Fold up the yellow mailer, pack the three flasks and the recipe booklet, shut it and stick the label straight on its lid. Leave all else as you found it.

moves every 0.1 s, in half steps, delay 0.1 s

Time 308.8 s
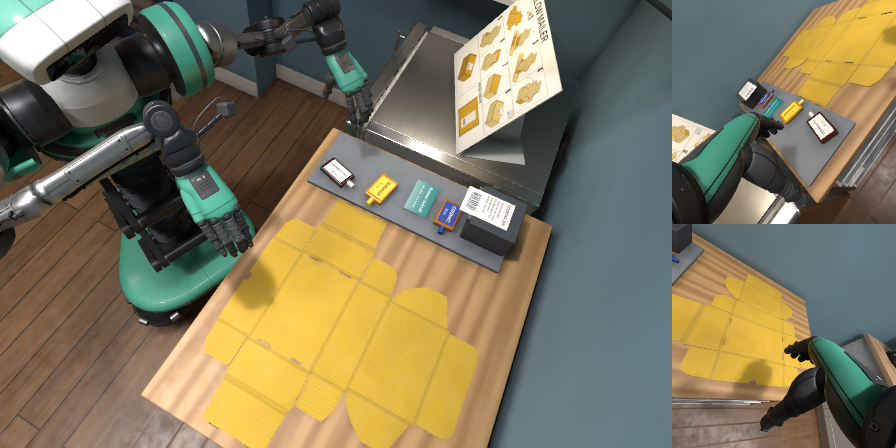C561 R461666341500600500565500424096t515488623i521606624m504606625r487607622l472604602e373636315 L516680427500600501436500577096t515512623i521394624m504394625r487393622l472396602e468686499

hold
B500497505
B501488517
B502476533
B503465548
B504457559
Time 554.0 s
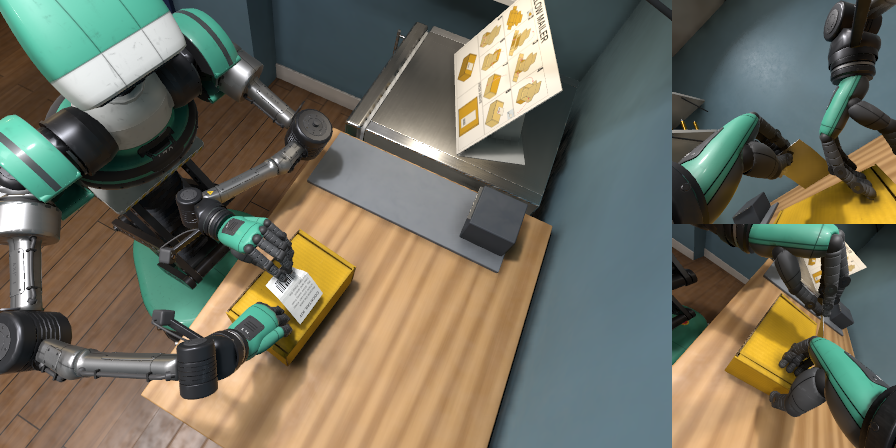C561 R476690295501600500560499580038t515520624i521574625m504574625r487575622l472577609e387670285 L486670315574548453461588528000t515458623i521449626m503449625r488457619l473452609e496682408

R502500499 L500504500
R504486495 L498510501502502499500
R512476489 L498516501503502498500
R522470479m500499499 L497518502502502496500
R528472471m500497498 L496518501502502496500
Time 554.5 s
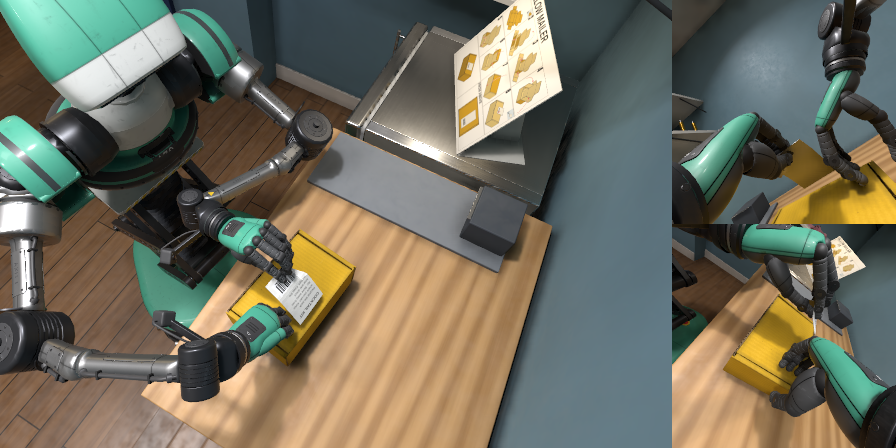C561 R478688293500600500560500580040t515520624i521574625m504577627r487575622l472577609e389669285 L485672315574548453462588530000t515458623i521449626m503449625r488457619l473452609e497683409

R532474466 L496516501503504498500
R525480474 L498514501
R512490489m500499500
hold
L497498500
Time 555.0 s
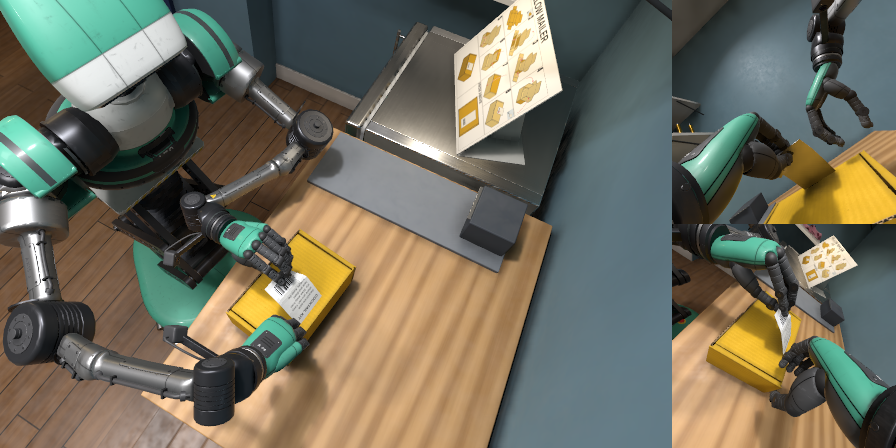C561 R484682287500600500560500580039t515520624i521574625m504574625r487575622l472577609e398664287 L485676315574547452464588532000t515458623i521449626m503449625r488457619l473452609e497684411

hold
R500500500 L497504502
L493512510500504500500
L488516514e506502511
L487518512
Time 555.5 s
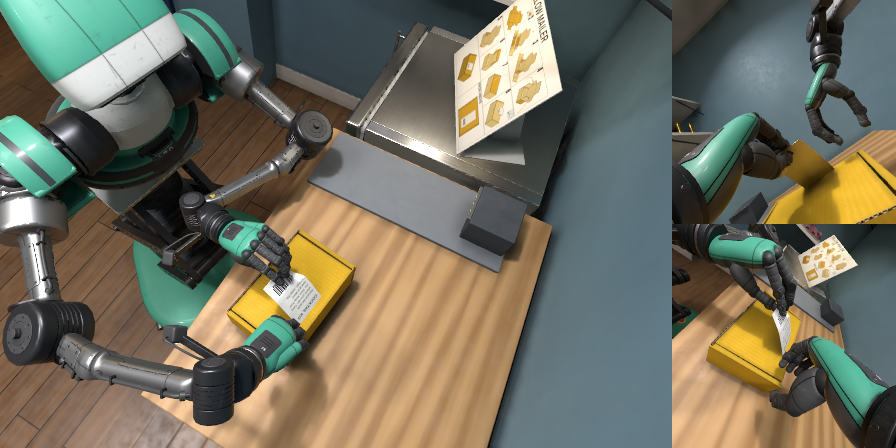C561 R484682287500600500560500580039t515520624i521574625m504574625r487575622l472577609e398664287 L484677316573547451465588532000t515458623i521449626m503449625r488457619l473452609e497685411

L487520510t501472486i498525487
L487522510
L490518507502502499500
hold
L500502500500500500500
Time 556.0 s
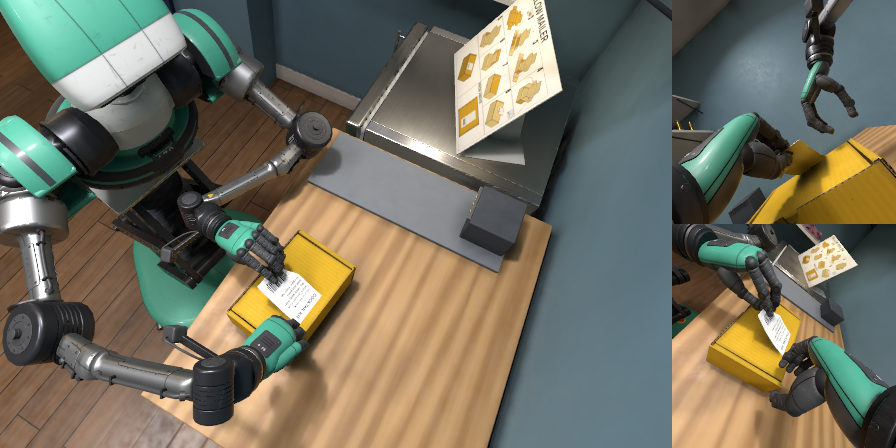C561 R484682287500600500560500580039t515520624i521574625m504574625r487575622l472577609e398664287 L480682319573547450465588533000t515458623i521449626m503449625r488457619l473452609e497687413

L500500500
hold
hold
L497506502
L495514504
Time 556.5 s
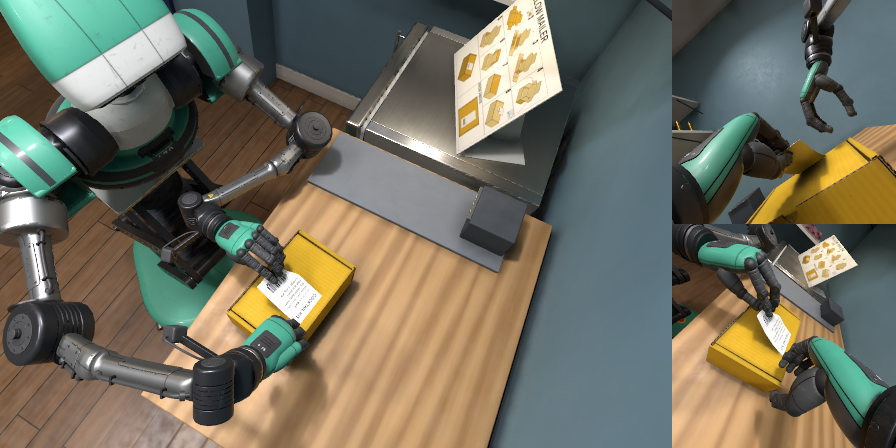C561 R484682287500600500560500580039t515520624i521574625m504574625r487575622l472577609e398664287 L480683319573547450465588533000t515458623i520449626m503449625r488457619l473452609e497687413

L495520504
L497520502
L497518502
L497516502
L498510501e502498499
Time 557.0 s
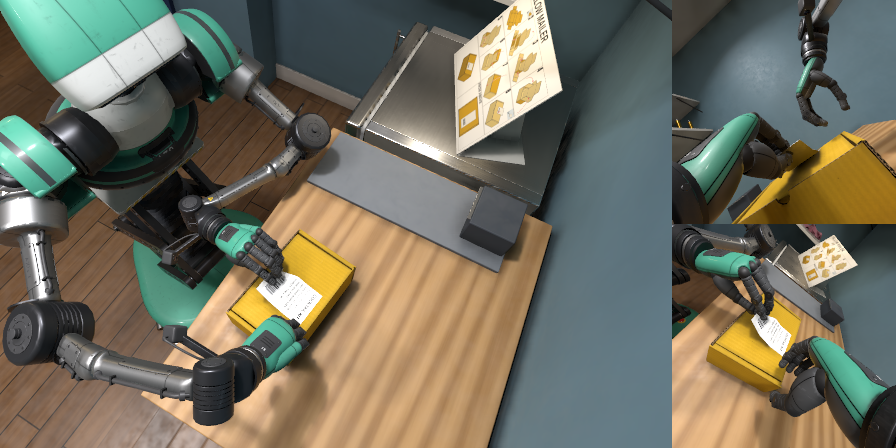C561 R484682287500600500560500580039t515520624i521574625m504574625r487575622l472577609e398664287 L479687320573547450466588533000t515458623i520449626m503449625r488457619l473452609e496689413

hold
hold
hold
R516504531
R532510559 Lr501502499
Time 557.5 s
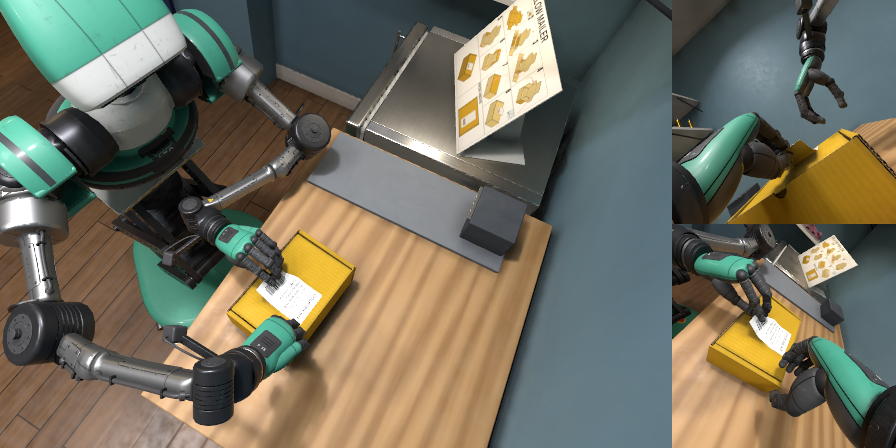C561 R484682287500600500560500580039t515520624i521574625m504574625r487575622l472577609e398664287 L479689320573547450466588533000t515458623i520449626m503449625r488457620l473452609e496689413

R538514571e519506508 L501500502
R535514566
R525520546
R515528526
R507532512
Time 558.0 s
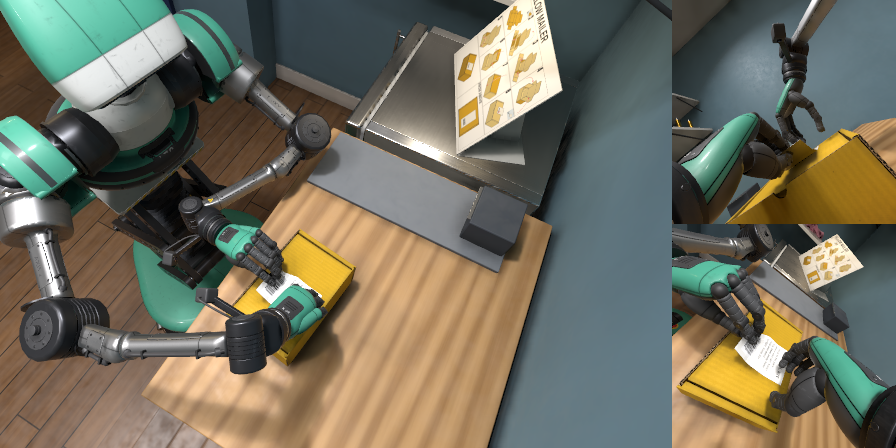C561 R492686302500600499560501580039t515520624i521574625m504574625r487575622l472577609e403666289 L479689320573547450466588533000t515458623i520449626m503449625r489457620l473452609e496689413

R504528505 Lt501478490i499519491m502509495r500501499
R501518502 Lt500492497i500507497m501503498r500501500
Ri500501501 Lt500501500i500499500m500499500r500499500l500499500
Ri500502501m500502501 Li500499500m499499500r500498500l500498500
Rm500503501 L500498500t500502500i500499500m499499500r500498500l500497500
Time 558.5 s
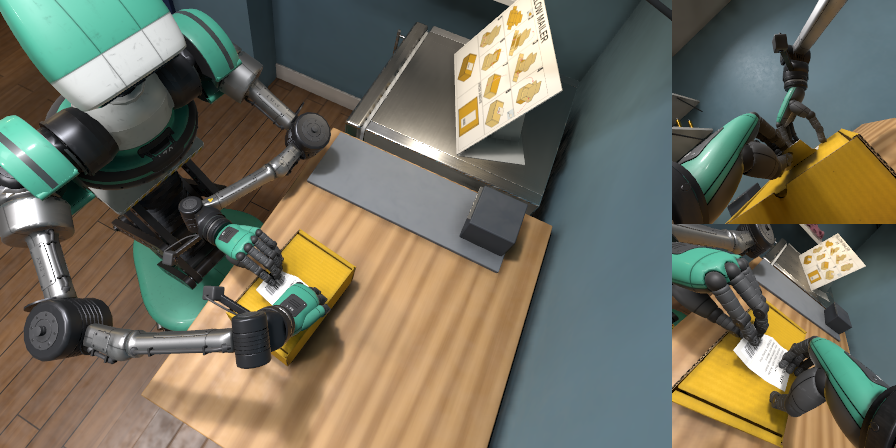C561 R493690305501600500560499580037t515520624i521572624m504572624r487575622l472577609e403669290 L479689320573547450466588533000t515458623i521447626m504447625r489457620l474452609e496689413

Ri500503501 Lt500503500i500498500m499498500r500497500l500497500
Rm500504502 Lt499507500i500491500m500494499r500492501l498493500
Ri500504502 Lt499512500i500490499m501491500r499483502l499488501
Lt499513500m501492500r499486501
Rt500500501m500504502 L502500499t500511501m501495501r499490501l499491501
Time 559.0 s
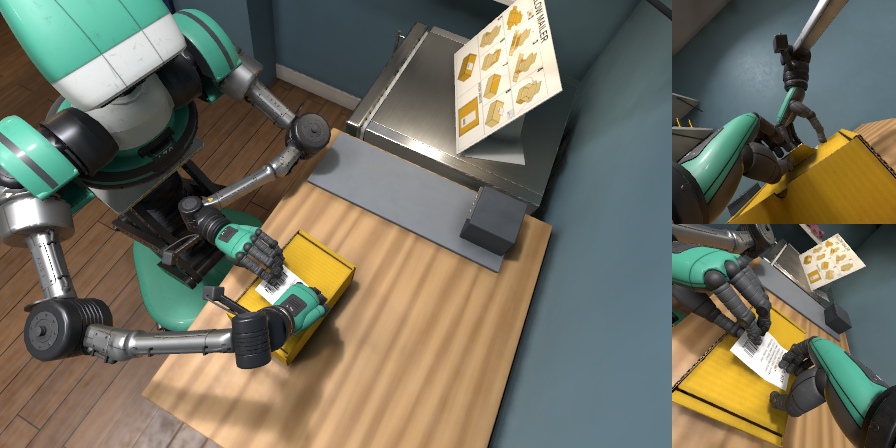C561 R493690305501600500560499580037t515520624i521572625m504572625r487575622l472577609e403669290 L479688320573547450465588533010t515466624i521440626m503441624r488447621l472444609e496689413

Li500499500r500495500l500494500
Ri499505500m500504501
hold
Rt500500499m500504501 L498500501t499499500
Ri500504500m500504501 L487500510t499498500e492516503
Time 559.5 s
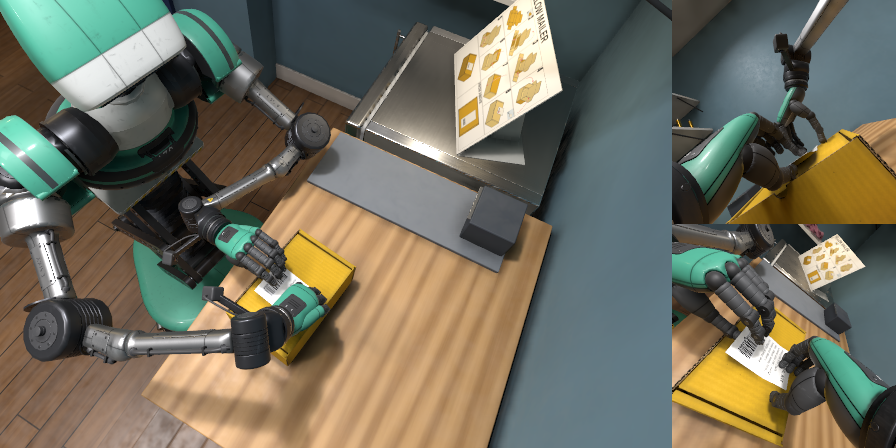C561 R493690304501600500560499580038t515520625i521573626m504573625r487575622l472577609e403669290 L479688320573547450466588533025t515476625i521436625m504437625r488436621l472434609e496689413

L476496521t499497499m500501500r500501500l500501500e486530508
Rm499505502 L474486532t499497500i500499500m500499500r500499500l500499500e486532515
L487474540t499499499i500497500m500496500r500496500l500496500e492530526
Rt499499500i499500500 L518456544t498501499i500496500e502526546
Rt500503500i500498500m500501500 L551448544t499501499e519506558
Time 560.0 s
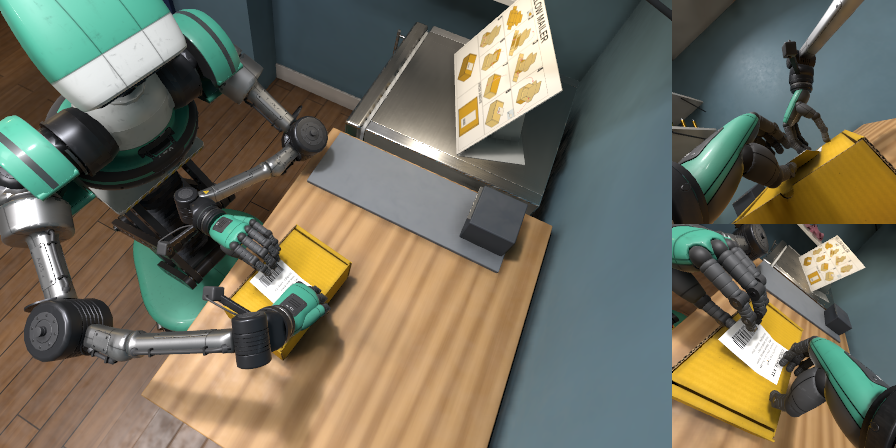C561 R493690305501600501559499581040t515521624i521577625m504575625r487575622l472577609e403669290 L476686326573547450466588533023t515473625i521435625m504436625r488435621l473433609e494696417

Rt500508499i500495499m500498499 L560456540501500502500t499504500i500495500m500495500r500495500l500496500e528488557
R499514498t501514498i500492499m500496499 L557472530501500504500i500497500m500497500r500497500l500497500e526484551
R486498508t501515497m500495499 L551484522502500506500t500508500i500494500m500494500r500494500l500494500e520484543
R473486518t501512498i500495500m500495500 L548490517502498506500t500505500i500498500m500498500r500498500l500497500e516486541
R472494519t499489502i500504501m500501501 L545490516501498504500t500510500i500493500m500493500r500493500l500493500e514486539
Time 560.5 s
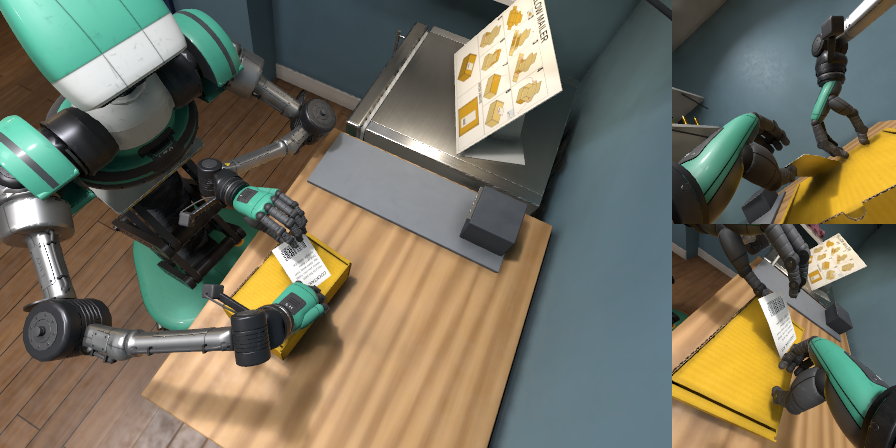C561 R492690306500600500559500580026t516531622i521570624m504573624r487575622l472577609e402669289 L489676335571550450463586534034t514478624i521429625m504429625r488428621l473427609e499694431

R476514515 L542490519501500504500t501505500i500498500m500497500r500497500l500498500e513484540
R486518508 L544492519501500504500t501510499i500493500m500493500r500493500l500493500
R494506505 L546492518502500506500t501505500i500497500m500497500r500497500l500498500
R482494513t500497500 L546494518502500506500t500509499i500492500m500493500r500493500l500493500
R468484524t501497501 L544492519501500504500t500505500i500496500m500496500r500496500l500496500
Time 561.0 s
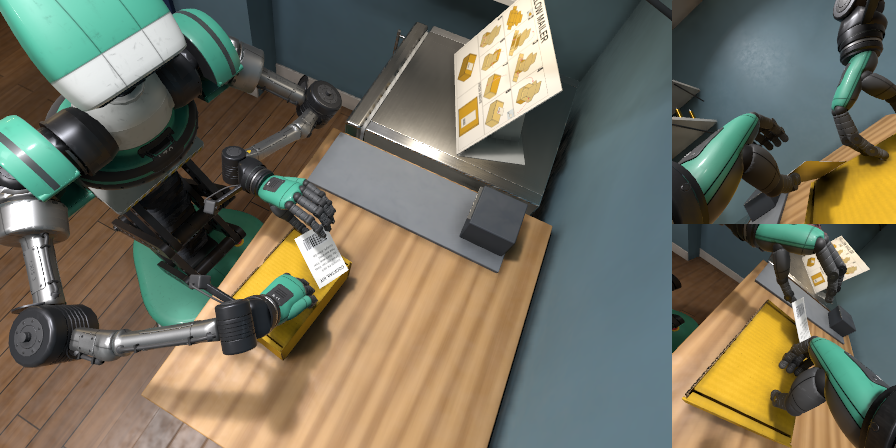C561 R487690309501600500560500580036t514522624i520572625m504573625r487575622l472577609e397670288 L502674340569554452459584535053t515490624i521421625m504421625r488421621l473419609e503690442

R471494522t501499500 L543490520501500504500t500509499i500492500m500492500r500492500l500492499
R482516513 L543490520502500506500t500505500i500496500m500496500r500496500l500496500e508476537
R494518505t500501500 L546492518502500506500t500509500i500492500m500492500r500492500l500495499e506476535
R497506502 L548492517501500504500t500505500i500496500m500496500r500496500e502480536
R482492513 L545492516501500504500t500508500i500492500m500492500r500492500l500494497e501480534
